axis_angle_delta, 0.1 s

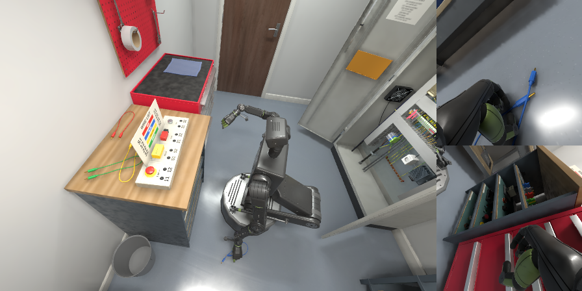R 424 -345 621, 48 10 -87, 16 97 20, 15, tips 17 26 107, 17 68 107, 6 43 74, -10 40 66, -22 39 60. L 5 420 4, 3 0 -100, 34 -94 1, 7, tips 18 -30 106, 18 -62 107, 6 -43 74, -10 -40 65, -21 -39 59. Base. Camera 172 718 1630, 17 -63 -76, -93 -35 8

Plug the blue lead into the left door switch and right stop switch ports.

right position: 0.0 0.0 0.0
left position: 0.1 -0.1 -0.7; rotation: 0.30 0.95 0.04 0.1; gripper: 0.6; thumb: 0.0 -0.1 0.1; index: 0.0 -0.1 0.1; middle: 0.0 0.0 0.0; ring: 0.0 0.0 0.0; little: 0.0 0.0 0.1
